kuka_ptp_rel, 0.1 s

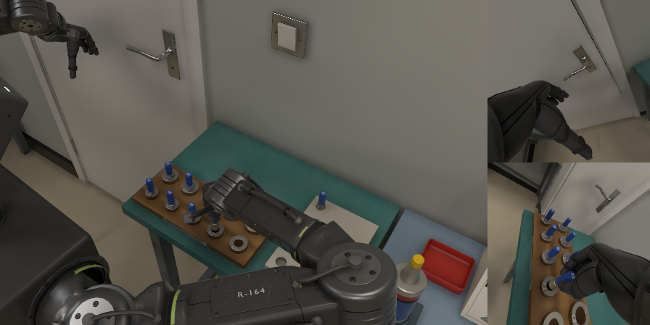R joints 104 51 -116 131 65 -40 36, 409 -77 82, 0 0 -100, 57 82 0, 7, tips 12 29 104, 20 48 105, 5 49 105, -9 35 47, -18 35 43. L joints 157 72 -138 121 80 -81 66, 461 350 266, -1 0 -100, -92 -40 1, 81, tips 13 10 103, 18 -89 104, 3 -90 105, -11 -90 102, -24 -88 86. Torso joints 695. Base. Camera -6 -483 846, 55 43 -72, 61 -79 0

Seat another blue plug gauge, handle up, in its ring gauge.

R: PTP_REL {A1 -0.34, A2 -0.05, A3 -0.06, A4 -0.09, A5 -0.46, A6 0.10, A7 0.16}
R: GRIP(0.0)
